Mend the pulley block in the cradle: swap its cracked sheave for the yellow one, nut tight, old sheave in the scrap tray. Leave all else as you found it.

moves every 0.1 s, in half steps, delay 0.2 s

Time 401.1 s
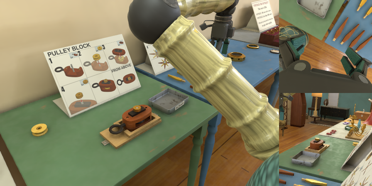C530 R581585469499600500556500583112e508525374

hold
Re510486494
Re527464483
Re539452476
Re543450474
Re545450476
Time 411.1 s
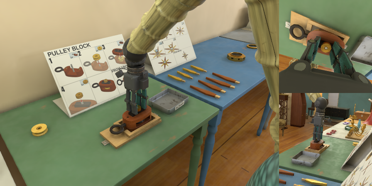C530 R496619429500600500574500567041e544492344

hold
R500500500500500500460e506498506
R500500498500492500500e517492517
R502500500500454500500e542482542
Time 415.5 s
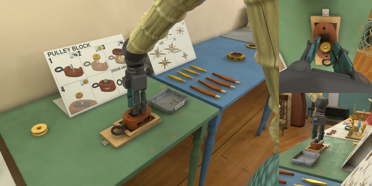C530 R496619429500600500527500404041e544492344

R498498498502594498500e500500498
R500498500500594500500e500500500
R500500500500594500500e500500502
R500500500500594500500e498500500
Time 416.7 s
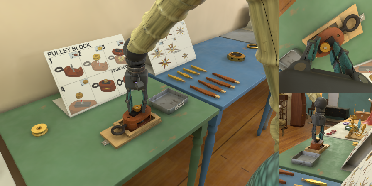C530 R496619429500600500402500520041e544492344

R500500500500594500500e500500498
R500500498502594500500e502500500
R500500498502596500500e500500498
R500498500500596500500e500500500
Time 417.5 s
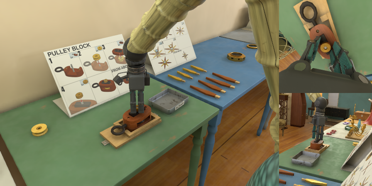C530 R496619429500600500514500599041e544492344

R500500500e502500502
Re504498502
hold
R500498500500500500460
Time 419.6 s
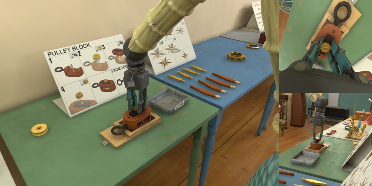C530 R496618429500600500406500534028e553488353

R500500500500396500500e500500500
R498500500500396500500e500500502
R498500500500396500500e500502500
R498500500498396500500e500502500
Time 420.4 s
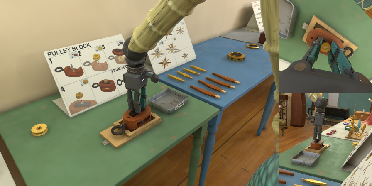C530 R496618429500600500465500406028e553488352

R498500498498394500500e500500504
R498500498498396500500e498500504
R500500500498396500500e500500504
R500500500498412500500e498500504
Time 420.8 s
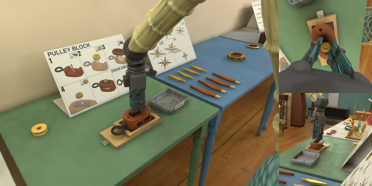C530 R496618429500600501532501405028e553488352

R500502500498452500500
hold
hold
R500500498500500498513
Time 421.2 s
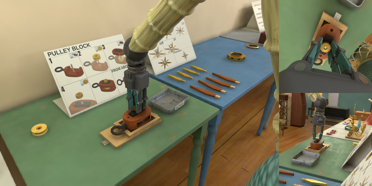C530 R496618429500600500580500440028e554488353

hold
hold
R500500500
R500500500500504500500
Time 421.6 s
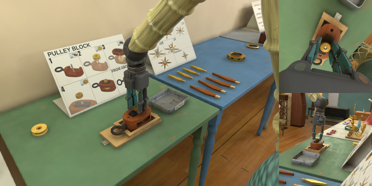C530 R496618429500600500580500440041e554488353

R500500500500536500500
R500500500500578500500
R498500498500598500500e445524444
R498500498500600500500e477512475
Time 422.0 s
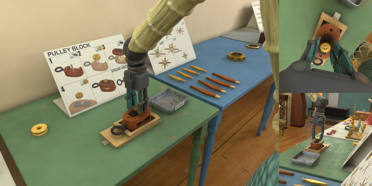C530 R496618429500600500568500426041e548490347

R502498502502596500500e500502496
R502498502502594500500e500500500
R500500498500594500500e500500502
R498500498500594500500e500500502
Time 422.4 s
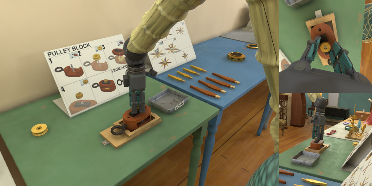C530 R496618429500600500500500400041e545492344

R500500500500596500500e498500500
R500500500500596500500e502500502
R500500498500594498500e502500500
R500500500500594498500e498502498
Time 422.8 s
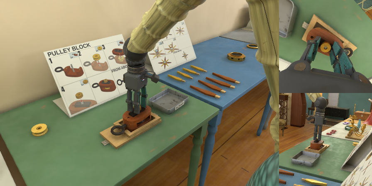C530 R496618429500600500435500424041e544492344

R500498500502594500500e502498500
R500500500502596500500e500498500
R500500500500596500500e498500498
R500500500500594500500e502500502
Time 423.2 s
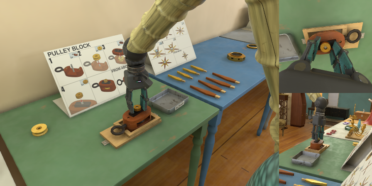C530 R496618429500600500401500484041e544492344

R500498498500594500500e502500500
R500498500500596500500e500500498
R500500500500596498500e500500502
R500500500500594498500e498500500
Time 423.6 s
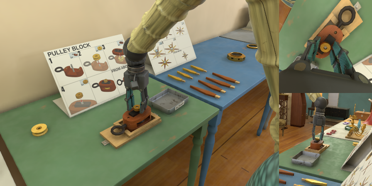C530 R496618429500600500411500545041e545492344

R500500500502594500500e500500498
R500500498502596500500e502498500
R500500498500594500500e500500500
R500500500500594500500e504498506
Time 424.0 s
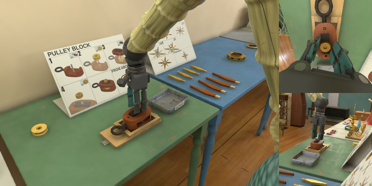C530 R496618429500600500462500592041e544492344

R500500500500592500500e502500502
R500498500500564500500e500500500
hold
R500500500500504500500
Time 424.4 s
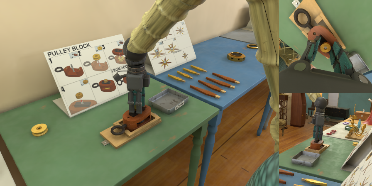C530 R496618429500600500536500593041e544492344

hold
R500500500500500500460
hold
hold
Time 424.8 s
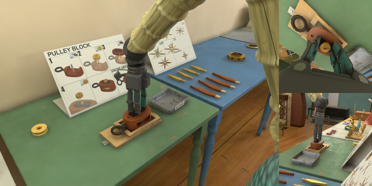C530 R496618429500600500541500591041e544492344

hold
R500500498500496500500
R500500498500464500500e525488525
R500500500500420500500e555478556
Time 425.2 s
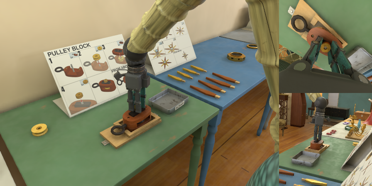C530 R496618429500600500541500591028e545492344

R500500500500398500500e552480554
R500500500498396500500e527490529
R500500500498394500500e508498510
R500500498498394500500e502500502
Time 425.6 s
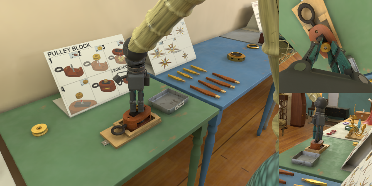C530 R496618429500600500484500599028e553488352

R500500500498396500500e500500502
R500500500498396500500e500500502
R500500500498396500500e500500502
R500500500498396500500e500500502
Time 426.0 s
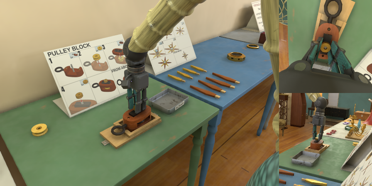C530 R496618429500600500419500559028e553488353

R500500500498396500500e498500502
R500500500498396500500e498500500
R500500500500396500500e498500500
R500500500500396500500e500500500
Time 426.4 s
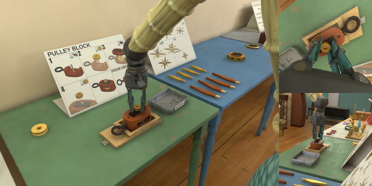C530 R496618429500600500400500495028e554488353

R500500500500396500500e500500500
R500500500500396500500e498500498
R500500500500396500500e498500500
R500500500498396500500e500500500
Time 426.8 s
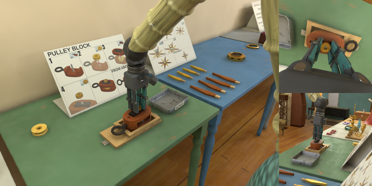C530 R496618429500600500440500420028e553488353

R500500500498396500500e500502500
R500500498500396500500e500500500
R500500498500396500500e500500502
R500500500498396500500e500500502
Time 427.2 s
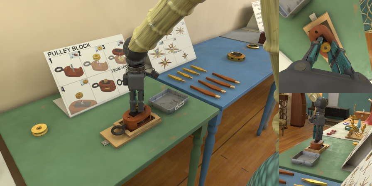C530 R496618429500600500513500401028e553488352

R500500500498398500500e500502500
R500500500498430500500e500500502
R500500500500472500500
hold
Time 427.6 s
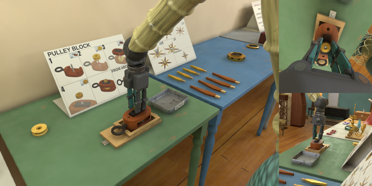C530 R496618429500600500572500431028e554488352

hold
R500500500500500500513
hold
hold
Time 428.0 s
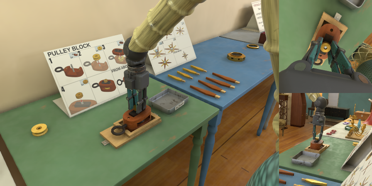C530 R496618429500600500580500440028e554488352

hold
R500498498500516500500
R500498498500558500500
R498500498500592498500e441522445
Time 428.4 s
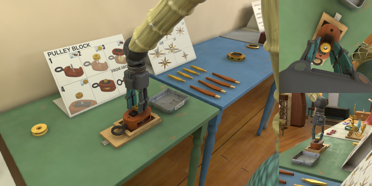C530 R496618429500600500579500439041e553489351

R498500498500600498500e460516466
R500500502500596500500e485506487
R502500502500596500500e500500498
R500500498502596500500e502500500
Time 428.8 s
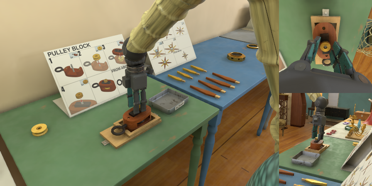C530 R496618429501600500535500406041e545492344

R498500498502594500500e500500498
R500498500500594500500e502500500
R500500500500594500500e500500502
R500500500500594500500e498500498
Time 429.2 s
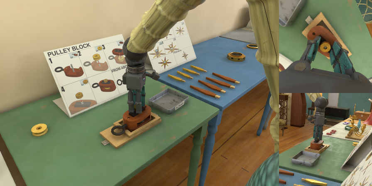C530 R496618429500600500458500409041e545492344

R500500498502594500500e502498502
R500500500502596500500e502500500
R500500500500596500500e498502498
R500498500500594500500e500500502
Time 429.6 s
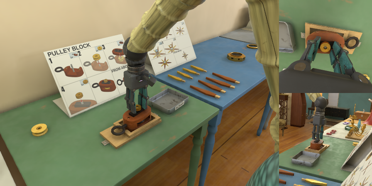C530 R496618429500600500409500459041e545492344

R500498500500594500500e500500500
R502500500500594500500e498500500
R500500498500596498500e502500502
R498500498500596498500e500500500
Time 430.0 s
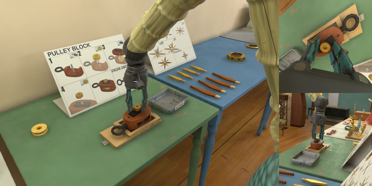C530 R496618429500600500402500520041e544492344

R500500500500594500500e500502498
R500500500502594500500e502498500
R500500500502594500500e500498500
R500498500500594500500e504498504
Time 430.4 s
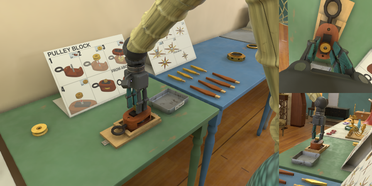C530 R496618429500600500439500579041e544492344

R500500500500596500500e502500502
R500500500500596500500e500500500
R500500498500580500500e498500500
R500500498500544500500
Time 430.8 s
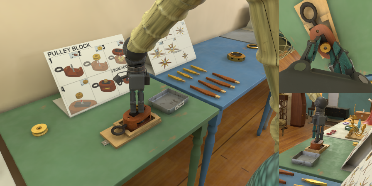C530 R496618429500600500514500599041e545492344

Re500500500
hold
R500498500
hold
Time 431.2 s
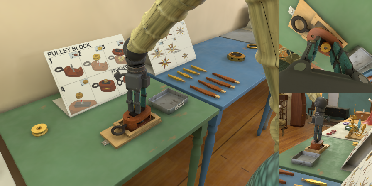C530 R496618429500600500541500591041e544492344

hold
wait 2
R500498500500500500460
hold
hold
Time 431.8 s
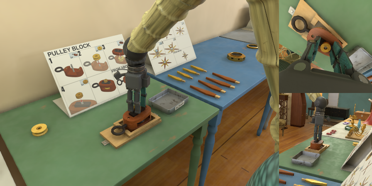C530 R496618429500600500541500591041e545492344

R500500498
R500500498500484500500
R500500498500442500500e542482542
R500500500500406500500
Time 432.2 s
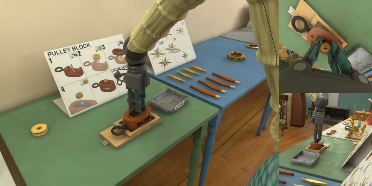C530 R496618429500600500541500591028e545492343

R500500500498394500500e542486544
R500500500498396500500e515496515
R500500500500396500500e502500504
R500500500500396500500e500500502
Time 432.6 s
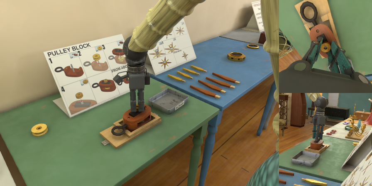C530 R496618429500600500475500597028e554488352

R500500500498396500500e498500500
R500500500498396500500e498500500
R500500500500396500500e498500500
R500500500500396500500e500500500
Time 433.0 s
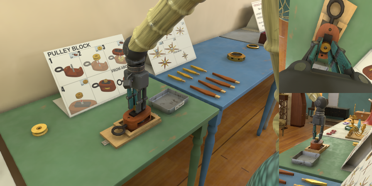C530 R496618429500600500414500551028e554488352

R500500500498396500500e500502500
R498500500498394500500e498502500
R498500500500396500500e498500500
R498500500500396502500e500498500
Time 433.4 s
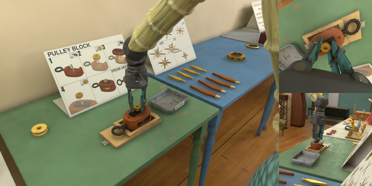C530 R496618429500600500401500486028e554488352

R500500500498396502500e500500500
R498500500498396500500e500500502
R498500500498396500500e502500504
R500500500498396502500e502500502
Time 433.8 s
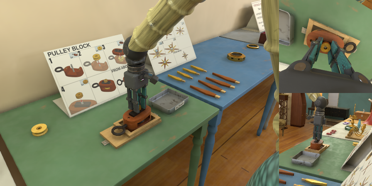C530 R496618429500600500439500420028e553488352

R500500500498396502500e502500502
R500500500498396500500e500500504
R498500500498396500500e500500504
R500500498498396500500e500500504
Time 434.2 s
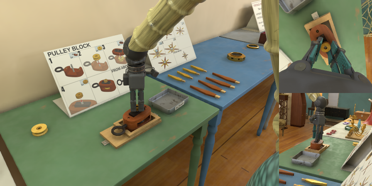C530 R496617429500600500522500403028e554488352

R500500498500412500500e500500502
R500500500500452500500
hold
hold
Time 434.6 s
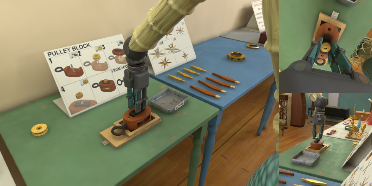C530 R496617429500600500579500438028e554488353

R500500500500500500513
hold
hold
hold
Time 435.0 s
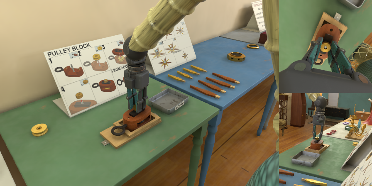C530 R496617429500600500580500440031e554488353

R500500498500502500500
R500500498500536500500
R500500500500580498500
R498498498500598498500e443524445
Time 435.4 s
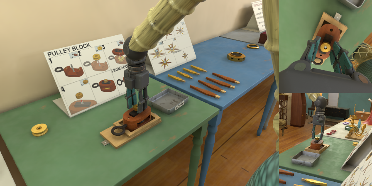C530 R496618429500600500578500437041e552489351

R498500498500598500500e475512475
R502500502502596500500e496502496
R502500500502594500500e500500498
R498500498500594500500e502500500
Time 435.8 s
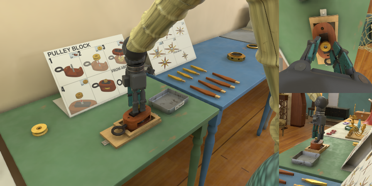C530 R496618429500600500518500402041e545492344

R500498500500596500500e500500502
R500500502500594500500e498500500
R500500498500594500500e502498502
R500500498500594500500e502500500
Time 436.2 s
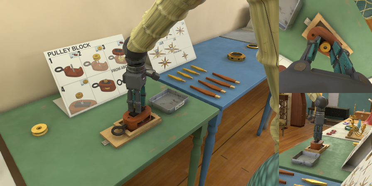C530 R496617429500600500449500414041e545492344

R500498500502596500500e500500498
R500500500502596498500e502500500
R500500498500594498500e500500500
R500500500500594500500e498500498
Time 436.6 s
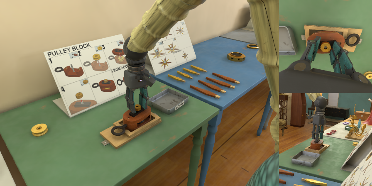C530 R496618429500600500405500468041e545492343

R500498500500594500500e502498502
R500500498500594500500e500500500
R500500500502596500500e498500498
R500500500502594500500e502498502
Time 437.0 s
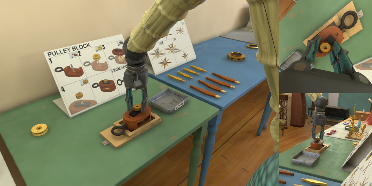C530 R496617429500600500407500537041e545492343

R500500500500594500500e504498504
R500500500500596500500e504500506
R500500500500596500500e500500500
R500498498500594500500e498500498
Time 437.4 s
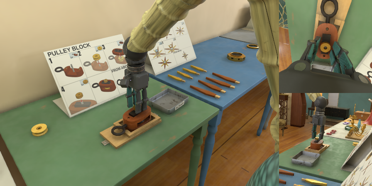C530 R496618429500600500454500589041e545492344

R500498498500594500500e502500502
R500500500500592498500e500500500
R500500500500562498500e498502498
R498500500500526500500
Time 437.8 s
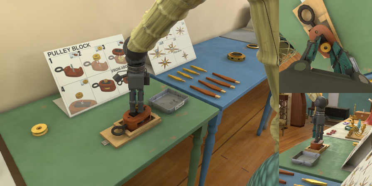C530 R496618429500600500514500599041e545492344

hold
hold
hold
hold
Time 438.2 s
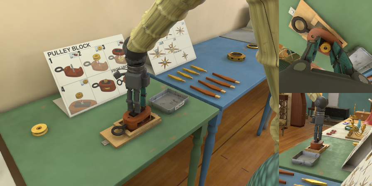C530 R496618429500600500542500591041e545492344

R502500498500500500460
hold
R500498500
hold
R500498500500482500500
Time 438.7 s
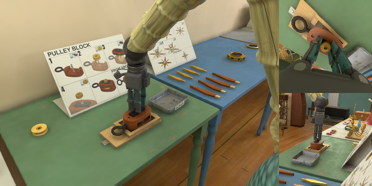C530 R496618429500600500541500591028e545492343

R500498500500440500500e542480542
R500500500500406500500
R500500500500394500500e542484542
R500498500500394500500e515496513
